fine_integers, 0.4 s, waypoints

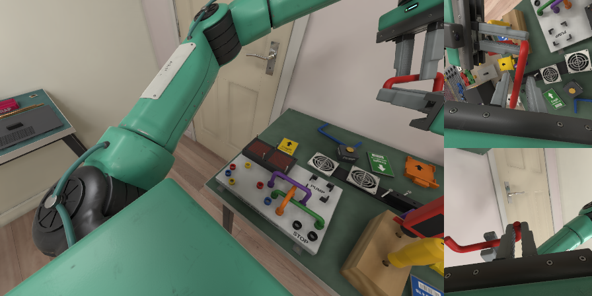R 520 17 332, 55 79 -27, -82 57 1, 11. L 577 3 355, -31 -44 -84, 53 65 -54, 26. Base. Camera 115 55 475, 51 48 -71, 68 -73 0
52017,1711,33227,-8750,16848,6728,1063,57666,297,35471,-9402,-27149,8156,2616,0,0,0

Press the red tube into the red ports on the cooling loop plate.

52014,1690,33230,-8750,16846,6726,0,57597,418,35494,-9403,-27145,8156,16,10,-10,1
